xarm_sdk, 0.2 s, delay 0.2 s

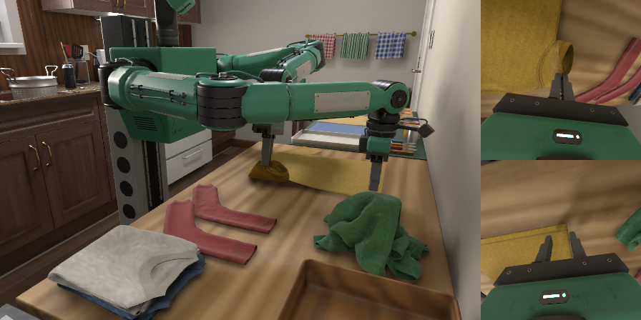R 746 -134 42, 0 0 -100, -1 -100 0, 36. L 471 -157 66, 0 -24 -97, 0 -97 24, 3. Base. Camera 775 -951 352, -41 86 -32, 90 43 -1
right.set_servo_cartesian([745.9, -133.5, 41.8, -179.8, 0.2, -0.4])
right.set_gripper_position(277)
left.set_servo_cartesian([471.0, -157.4, 66.5, 166.2, 0.1, 0.2])
left.set_gripper_position(24)
base.move(0.0, 0.0, 0.0)

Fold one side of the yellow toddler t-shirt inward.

right.set_servo_cartesian([744.8, -134.0, 35.0, -179.7, 0.2, -0.3])
left.set_servo_cartesian([471.4, -157.3, 66.3, 166.1, 0.1, 0.2])
left.set_gripper_position(10)
base.move(-0.1, 0.0, 0.0)
